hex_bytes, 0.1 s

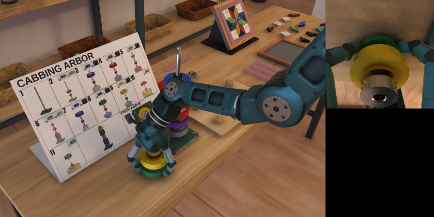R -22 676 613, 0 100 0, 94 0 34, 69, tips 0 -43 152, 36 21 152, -37 22 152. Base. Camera 694, 0 61 79, 100 0 0

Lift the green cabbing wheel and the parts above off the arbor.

7F97FE806800800800A30800800800800800800800800800800800800
